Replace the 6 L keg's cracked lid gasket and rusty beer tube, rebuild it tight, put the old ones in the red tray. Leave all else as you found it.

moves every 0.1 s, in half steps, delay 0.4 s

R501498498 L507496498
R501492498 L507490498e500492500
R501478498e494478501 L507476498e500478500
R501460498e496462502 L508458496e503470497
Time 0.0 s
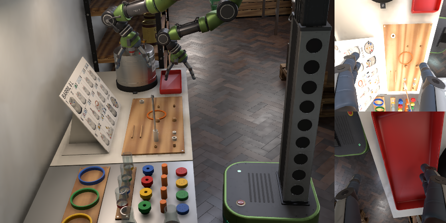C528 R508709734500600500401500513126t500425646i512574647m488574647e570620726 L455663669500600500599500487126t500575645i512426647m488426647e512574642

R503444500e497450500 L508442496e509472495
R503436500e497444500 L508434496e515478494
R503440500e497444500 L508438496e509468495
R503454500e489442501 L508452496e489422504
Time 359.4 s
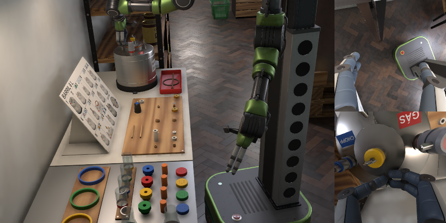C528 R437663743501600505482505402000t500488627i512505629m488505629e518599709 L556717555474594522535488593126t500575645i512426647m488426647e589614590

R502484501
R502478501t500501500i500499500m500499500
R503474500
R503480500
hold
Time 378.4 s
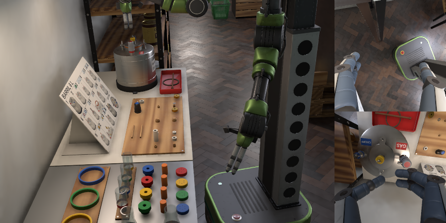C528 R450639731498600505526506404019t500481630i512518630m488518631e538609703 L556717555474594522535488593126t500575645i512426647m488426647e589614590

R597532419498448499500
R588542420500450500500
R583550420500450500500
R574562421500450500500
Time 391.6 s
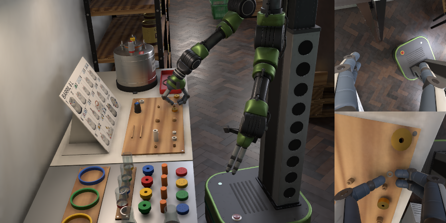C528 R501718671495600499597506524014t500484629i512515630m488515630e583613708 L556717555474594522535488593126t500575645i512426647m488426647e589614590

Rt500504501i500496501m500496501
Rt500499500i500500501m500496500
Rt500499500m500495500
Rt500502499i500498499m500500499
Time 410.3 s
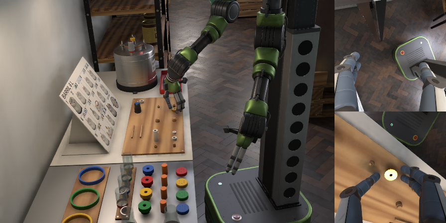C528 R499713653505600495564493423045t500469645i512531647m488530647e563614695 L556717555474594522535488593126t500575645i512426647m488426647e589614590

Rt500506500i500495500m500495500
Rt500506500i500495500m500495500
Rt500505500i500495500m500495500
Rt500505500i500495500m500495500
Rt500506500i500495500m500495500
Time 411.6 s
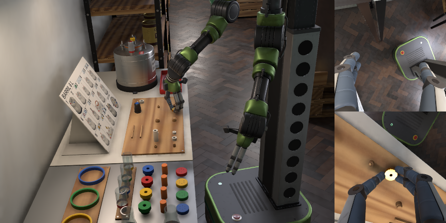C528 R499713653505600495564493423019t500481646i512518647m488517647e563614695 L556717555474594522535488593126t500575645i512426647m488426647e589614590

hold
Ri500489496
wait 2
R502494501
R502488501
R502476501
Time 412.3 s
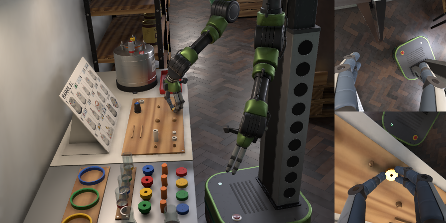C528 R499713653505600495564493423017t500483645i512518646m488517647e563614695 L556717555474594522535488593126t500575645i512426647m488426647e589614590

R502462501
R502438504
R501416508
R495396522500498500500
R491382536
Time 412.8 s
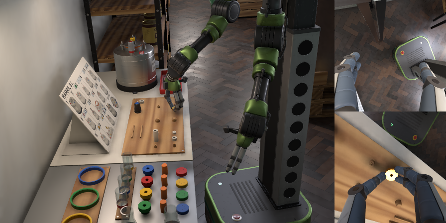C528 R499710653505600495564493423017t500483645i512518646m488517647e564614696 L556717555474594522535488593126t500575645i512426647m488426647e589614590

R486380555
R482382573500498500500
R478392588
R476398596
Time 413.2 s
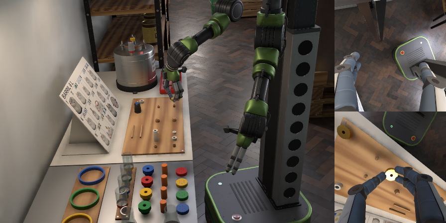C528 R499698655504600494564493424017t500483645i512518646m488517647e567614699 L556717555474594522535488593126t500575645i512426647m488426647e589614590

R473402599502498501500
R474404602
R470406604502496501500
R468410606
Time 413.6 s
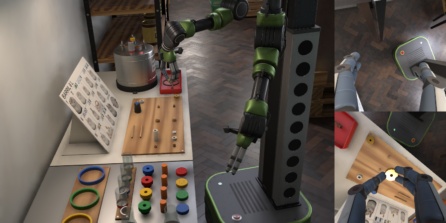C528 R495677668505600494565492424017t500483645i512518646m488517647e576614705 L556717555474594522535488593126t500575645i512426647m488426647e589614590

R461414605
R455418606
R445424605503498500500
R437430606
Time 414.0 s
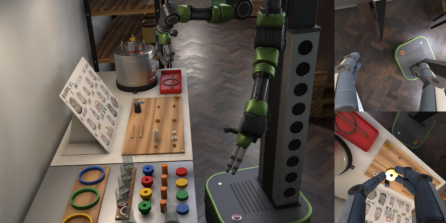C528 R490661685505600494566493425017t500483645i512518646m488517647e580614704 L556717555474594522535488593126t500575645i512426647m488426647e589614590

R427440606502496501500
R421448603
R412458601
R405464598502498501500
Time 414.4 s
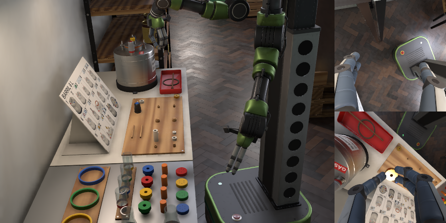C528 R481649702505600494567493426017t500483645i512518646m488517647e573614701 L556717555474594522535488593126t500575645i512426647m488426647e589614590

R400474594
R396480590500496500500
R393486588
R391490587
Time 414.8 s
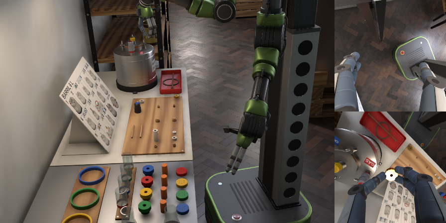C528 R467642718505600494568493427017t500483645i512518646m488517647e557614701 L556717555474594522535488593126t500575645i512426647m488426647e589614590

R394504586502498501500
R400522581
R424546562502498501500
R450562539
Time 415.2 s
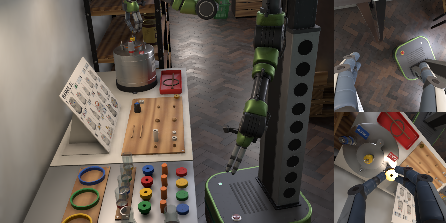C528 R452639731505600494569492428017t500483645i512518646m488517647e543611705 L556717555474594522535488593126t500575645i512426647m488426647e589614590

R478562518
R492550507
R500530500
hold
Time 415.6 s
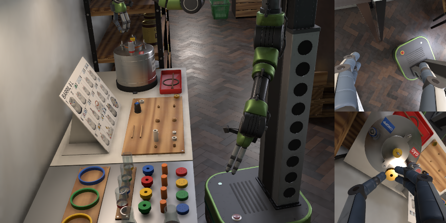C528 R435645744506600495570492429017t500483645i512518646m488517647e526604712 L556717555474594522535488593126t500575645i512426647m488426647e589614590

hold
hold
hold
hold
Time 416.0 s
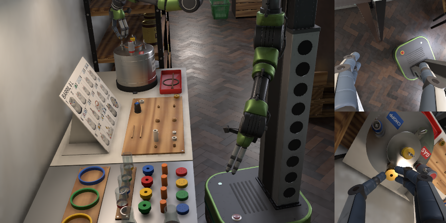C528 R434652745505600495570493429017t500483645i512518646m488517647e526604712 L556717555474594522535488593126t500575645i512426647m488426647e589614590

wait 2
R502500501
R502504501
R502510501
R503512500
R503512500t500512496i500488496m500488495
R501512498
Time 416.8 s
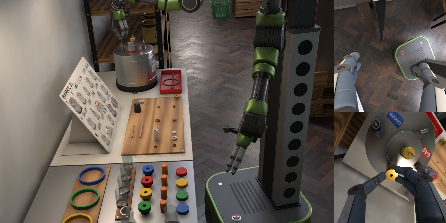C528 R434652745505600495570493429017t500483645i512518646m488517647e526604712 L556717555474594522535488593126t500575645i512426647m488426647e589614590

R503514500
R503514500
hold
hold
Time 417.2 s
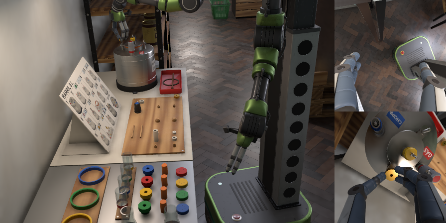C528 R434654745505600495570493429017t500483645i512518646m488516646e526604712 L556717555474594522535488593126t500575645i512426647m488426647e589614590

hold
hold
hold
hold
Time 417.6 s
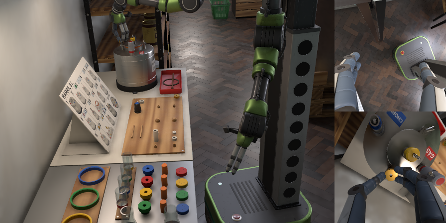C528 R434656745505600495570493429017t500482645i512517646m488516646e526604712 L556717555474594522535488593126t500575645i512426647m488426647e589614590

R502498501500530500500
R503498503500562500500
R504498501500588500500
R504498501500598500500
R504498501500600500500
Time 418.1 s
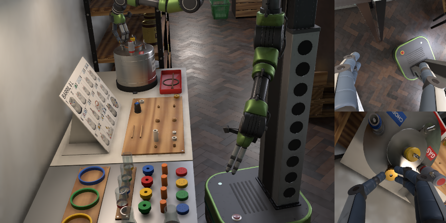C528 R434657745505600495568493427017t500482645i512517646m488516646e526604712 L556717555474594522535488593126t500575645i512426647m488426647e589614590

R504498501500600500500
R504498501501600498500
R504498501501596498500
R504498501501570498500
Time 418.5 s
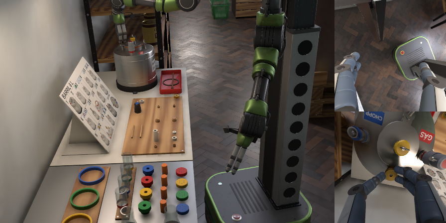C528 R434657745502600493524492403017t500482645i512517646m488516646e521601712 L556717555474594522535488593126t500575645i512426647m488426647e589614590

hold
hold
hold
hold
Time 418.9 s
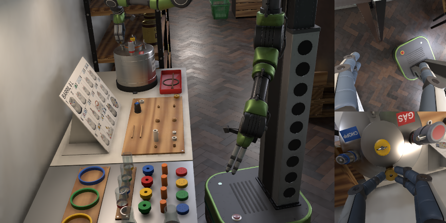C528 R434657745498600493472493404017t500483645i512517646m488516646e515597713 L556717555474594522535488593126t500575645i512426647m488426647e589614590

hold
Rt500507497i500495498m500494498
Rt500499500i500499500m500499500
Rt500498500i500501500m500501500
Rt500497500i500502500m500502500
Rt500496500i500504500m500503500
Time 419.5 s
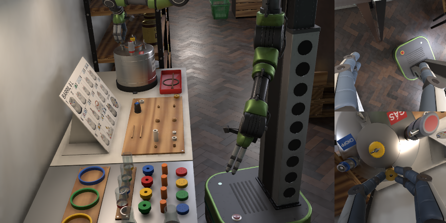C528 R434656745498600493466493406020t500481645i512518647m488518647e514596713 L556717555474594522535488593126t500575645i512426647m488426647e589614590

Rt500492500i500508500m500508500
Rt500485500i500511500m500518500
Rt500479500i500518500m500519500
Rt500474500i500521501m500525500
Rt500473500i500524501m500524500
Rt500474500i500532500m500530500
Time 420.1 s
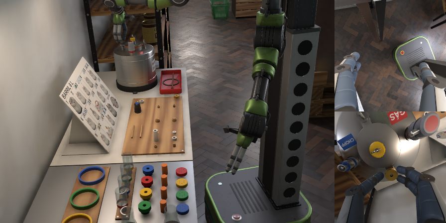C528 R434657745498600493466493406035t500473646i512525647m488525647e514596713 L556717555474594522535488593126t500575645i512426647m488426647e589614590

R501494493496496502500t500477500i500530499m500527500
R501492483492488504500m500518499
R501488473486480504500m500508499
R502486466483472505500t500496499
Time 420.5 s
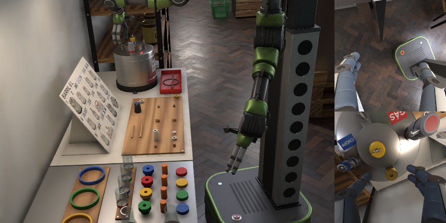C528 R434657745498600493466493406086t500446646i512548648m488551647e514596713 L556717555474594522535488593126t500575645i512426647m488426647e589614590

R500482462481470505500
R499482460481468505500m500501500
R501484464482472503500t500499500
R500488472485476503500
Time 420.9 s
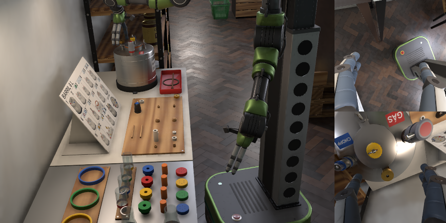C528 R434656742497599488473488405126t500427646i512574647m488573647e515597713 L556717555474594522535488593126t500575645i512426647m488426647e589614590

R500490472490484502500
R501494470
R511496468497496500500
R527498470
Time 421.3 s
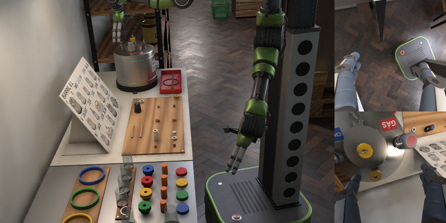C528 R434653735498597477491477403126t500425645i512574647m488574647e517599712 L556717555474594522535488593126t500575645i512426647m488426647e589614590

R532500470
R529500464
R510500462t500505502
R490498461t500506503
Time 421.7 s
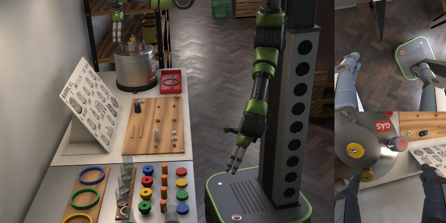C528 R435652731499597475495474403126t500422644i512574647m488574647e519600711 L556717555474594522535488593126t500575645i512426647m488426647e589614590

R469498472t500507503
R451498484
R443498503t500505502
R440498520
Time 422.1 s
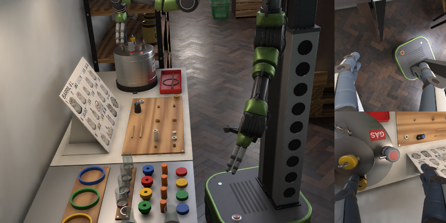C528 R438652726499597474495474403126t500421644i512574647m488574647e522602709 L556717556474594522536488593126t500575645i512426647m488426647e589614590

R463502537t500497499
R489500542t500495498
R517498539t500493497
R540496530
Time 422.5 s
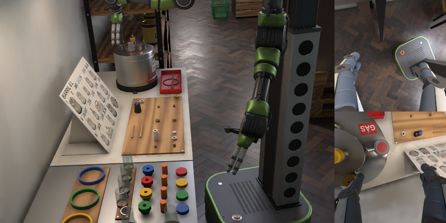C528 R431652723499597474493474404125t500432648i512574647m488574647e515597708 L556717555474594522535488593126t500575645i512426647m488426647e589614590

R553498514t500494498
R559498497t500496499
R549498478
R533500465t500504501
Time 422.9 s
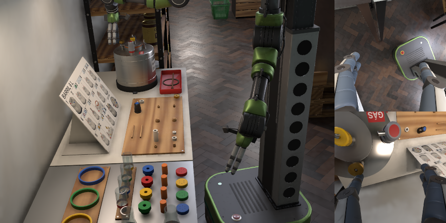C528 R429652730498596474496474404126t500427646i512574647m488574647e515597711 L555717555474594522535488593126t500575645i512426647m488426647e589614590

R509500461t500505502
R487500461
R467498474t500505502
R453498485
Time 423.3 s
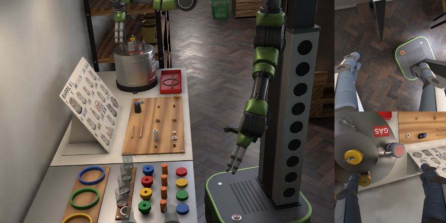C528 R438652728498597474495474403126t500421644i512574647m488574647e522602709 L556717556474594522536488593126t500575645i512426647m488426647e589614590

R443498503t500504501
R440498520
R460500537
R487500544t500494498
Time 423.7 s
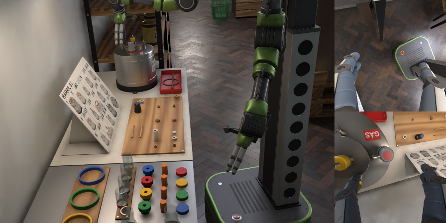C528 R437653723500597475491475404126t500425646i512574647m488574647e520600708 L556717555474594522536488593126t500575645i512426647m488426647e589614590

R516498541t500492497
R540496530t500494498
R553496514
R558498495t500497499
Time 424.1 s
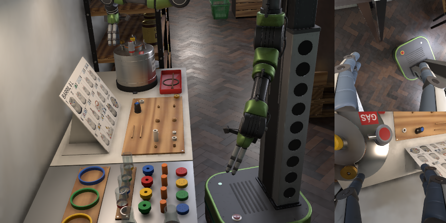C528 R428653726499597474494474404126t500429647i512574647m488574647e513596710 L555717555474594522535488593126t500575645i512426647m488426647e589614590

R549498478
R533500465t500503502
R515500469t500504502
R506500479t500504502
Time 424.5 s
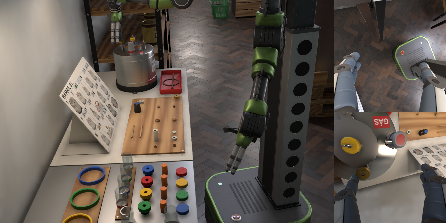C528 R434652731498597474496474404126t500421643i512574647m488574647e519600711 L556717556474594522536488593126t500575645i512426647m488426647e589614591

Rt500504502
hold
Rt500503501
Rt500503501
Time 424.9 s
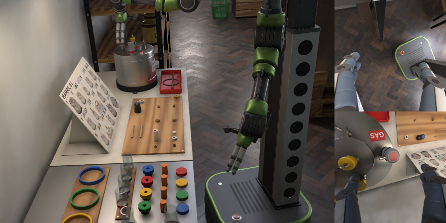C528 R438653726499597474495474403126t500423645i512574647m488574647e523602708 L556717555474594522535488593126t500575645i512426647m488426647e589614590

R498498496
R487500487
R474498481t500501500
R460498483
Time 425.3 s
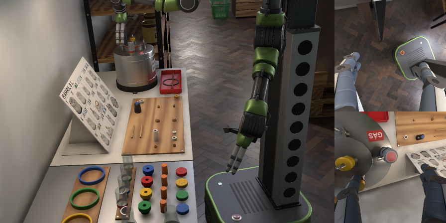C528 R438653726499597474495474404126t500426646i512574647m488574647e523602708 L556717555474594522535488593126t500575645i512426647m488426647e589614590

R448498494
R442498512t500499500
R456500529t500495498
R480500540t500494498
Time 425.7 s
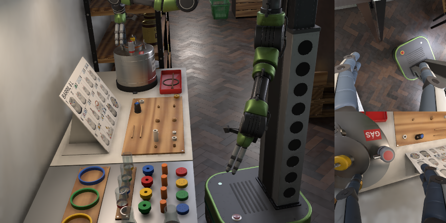C528 R437653724500597474492474404126t500427646i512574647m488574647e520601708 L556717555474594522536488593126t500575645i512426647m488426647e589614590

R506496543t500492497
R531496535
R546496522t500495498
R555498506t500496498
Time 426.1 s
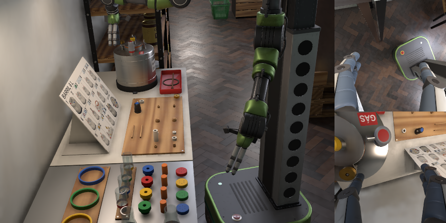C528 R428653725499597474494474404126t500430648i512574647m488574647e514597709 L555717555474594522535488593126t500575645i512426647m488426647e589614590

R554498487
R541500472t500503501
R522500464t500504502
R497500462t500505502
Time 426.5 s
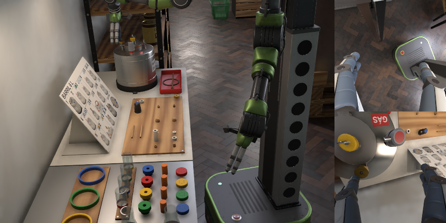C528 R433653731498597474496474404126t500420643i512574647m488574647e518599711 L556717556474594522535488593126t500575645i512426647m488426647e589614591

R475498467t500505502
R460498480t500505502
R448498494t500505502
R440498510t500504502
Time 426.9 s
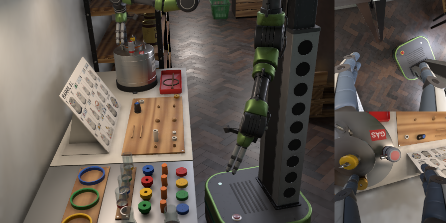C528 R438653726499597474495474403126t500421644i512574647m488574647e522602708 L556717555474594522536488593126t500575645i512426647m488426647e589614590

R442498527
R470502540t500495499
R500500544t500493498
R529498537t500494498
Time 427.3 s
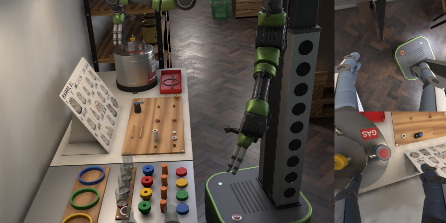C528 R435653723499597474491475404126t500431647i512574647m488574647e519600708 L557717555474594522536488593126t500575645i512426647m488426647e589614590

R548494523t500496498
R557496505
R557498487
R542498470
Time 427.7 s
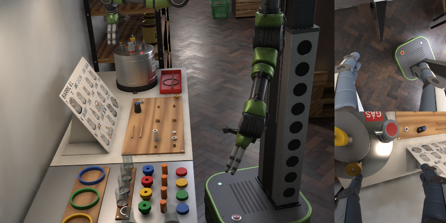C528 R428653729499597474495474404126t500428647i512574647m488574647e514597710 L555717555474594522535488593126t500575645i512426647m488426647e589614590

R522500461t500504502
R496500461t500504502
R475500467t500505502
R460498480
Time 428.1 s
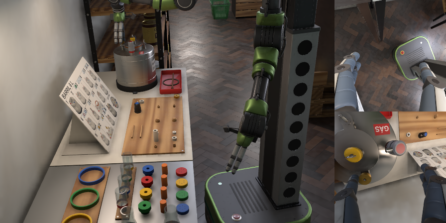C528 R437653729498597474495474404126t500421644i512574647m488574647e522601710 L556717556474594522536488593126t500575645i512426647m488426647e589614590

R448498494t500504501
R442498512t500503501
R450500529
R476500539t500495498
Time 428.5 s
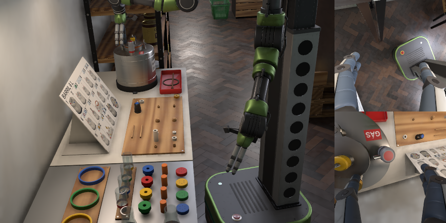C528 R437653724500597475493475404126t500424645i512574647m488574647e522602708 L556717555474594522536488593126t500575645i512426647m488426647e589614590

R503498544t500493498
R529496537t500494498
R543496530t500495498
R540498527t500495498
